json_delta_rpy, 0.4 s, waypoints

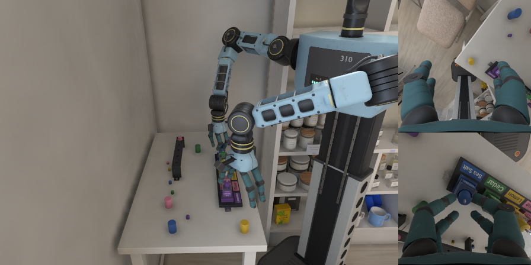R 244 -429 92, -1 0 -100, 13 99 0, 27, tips 19 -22 130, 19 22 131, -19 19 130, -19 -19 130. L 520 0 243, 0 0 -100, 0 -100 0, 112, tips 19 66 131, 19 -66 131, -19 -66 131, -19 66 131. Base. Camera 958 430 741, -51 -73 -46, -81 59 -4

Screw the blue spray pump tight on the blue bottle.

{"right": {"position": {"x": -3.9, "y": 14.1, "z": 0.3}, "rotation": {"roll": 0.0, "pitch": -0.1, "yaw": 47.1}, "grip": 0.26, "thumb": {"thumb_x": 0.0, "thumb_y": -1.0, "thumb_z": 1.0}, "index": {"index_x": 0.0, "index_y": 0.7, "index_z": 0.0}, "middle": {"middle_x": 0.0, "middle_y": 2.6, "middle_z": 0.3}, "ring": {"ring_x": 0.0, "ring_y": -3.0, "ring_z": 0.2}}, "left": {"position": {"x": 0.2, "y": 0.0, "z": 0.0}, "rotation": {"roll": -0.1, "pitch": 0.0, "yaw": 0.0}}, "base": {"forward": 0.0, "left": -0.1, "turn_left": 0.0}}
